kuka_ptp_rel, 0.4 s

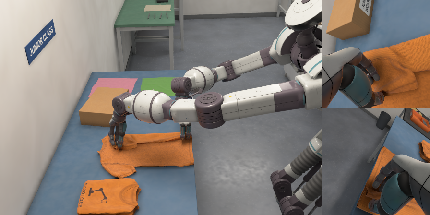R joints 70 40 -52 107 75 -80 -35, 624 -96 838, -1 -16 -99, 4 99 -16, 32, tips 21 32 153, 30 84 154, 6 84 155. L joints 104 4 -90 38 79 -57 -30, 970 -22 837, 7 39 -92, -50 81 31, 31, tips 22 -32 153, 30 -84 154, 6 -84 155. Torso joints 455. Base. Camera 687 1425 1892, 3 -86 -51, -100 -2 -4

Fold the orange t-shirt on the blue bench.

R: PTP_REL {A1 -1.18, A2 0.42, A3 1.25, A4 0.28, A5 1.34, A6 2.12, A7 -1.20}
R: GRIP(30.4)
R: SET_index({index_x 0.3, index_y -1.0, index_z 0.1})
L: PTP_REL {A1 0.70, A2 0.73, A3 -2.09, A4 1.12, A5 1.69, A6 0.67, A7 0.60}
L: GRIP(30.9)
